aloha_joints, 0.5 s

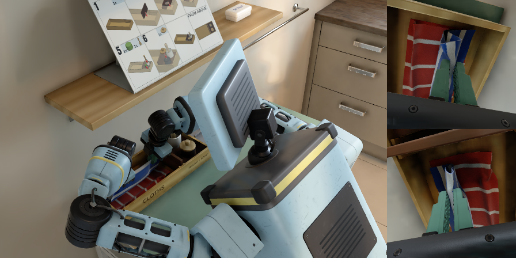R joints 136 4 -89 81 79 -88 -13, 589 48 90, 35 1 -94, -94 1 -35, 8. L joints -24 138 65 106 91 -70 -27, 590 213 90, 35 1 -94, 94 1 35, 8. Torso joints 248. Base. Camera -288 710 1052, 56 -56 -61, -73 -68 -4
[-0.417, 2.410, 1.137, 1.847, 1.591, -1.228, -0.476, 0.07, 2.379, 0.073, -1.549, 1.417, 1.385, -1.542, -0.220, 0.07, 0.248, 0.000, 0.000, 0.000]

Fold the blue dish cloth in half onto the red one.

[-0.444, 2.394, 1.144, 1.883, 1.604, -1.244, -0.461, 0.08, 2.350, 0.080, -1.548, 1.456, 1.406, -1.554, -0.190, 0.07, 0.248, 0.000, 0.000, 0.000]
